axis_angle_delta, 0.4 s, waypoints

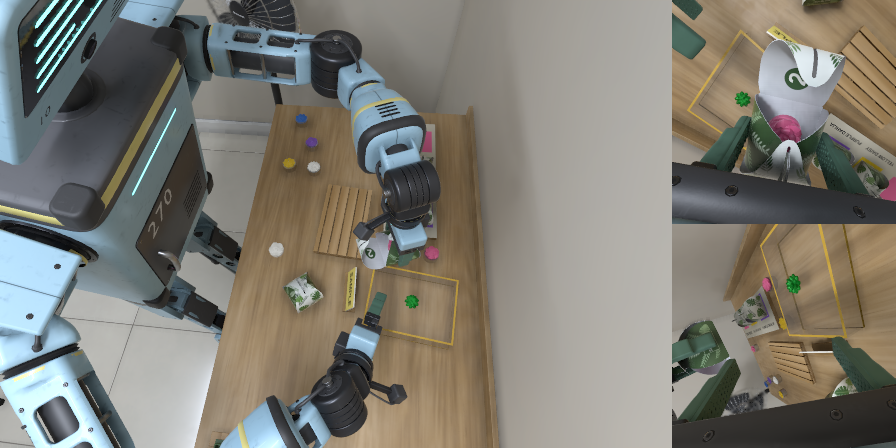R 497 -127 963, 17 80 -57, -11 -56 -82, 100. L 522 21 1015, 0 -1 -100, -42 91 -1, 70. Base. Camera 483 -328 1735, -11 46 -88, 98 18 -3

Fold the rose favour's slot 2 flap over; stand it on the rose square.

right position: 0.0 0.1 0.0; rotation: -0.34 0.33 -0.88 0.2
left rotation: 0.00 0.01 1.00 43.2; gripper: 6.7
base: 0.0 0.0 0.0
